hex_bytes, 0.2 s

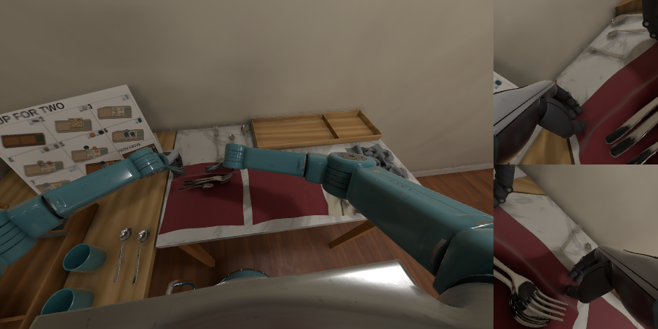R -62 547 417, -1 100 6, -13 -6 99, 15, tips 15 32 124, 21 63 125, 4 63 125. L -278 547 393, -1 100 5, 13 5 -99, 14, tips 16 -34 124, 21 -62 125, 4 -63 125. Base. Camera 1402, 0 79 61, 100 0 0

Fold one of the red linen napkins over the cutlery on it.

800800800800800800D747FF8168077FF7E78008007E9800800800800800800800D967F47E68088008187F980080D800800800800
